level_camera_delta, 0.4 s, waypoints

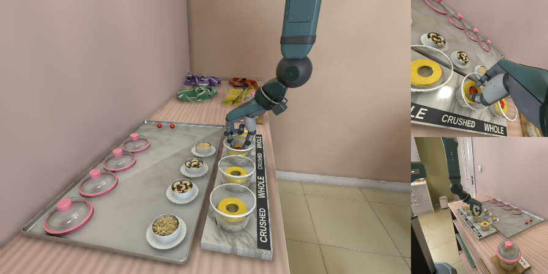R 88 305 538, 0 100 0, -90 0 44, 10, tips 15 29 124, 16 65 125, 7 44 66. Base. Camera 375, -1 46 89, 100 2 0

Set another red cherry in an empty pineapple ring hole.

R485450512500501500503t500497500i500503500m500498504 B500500500
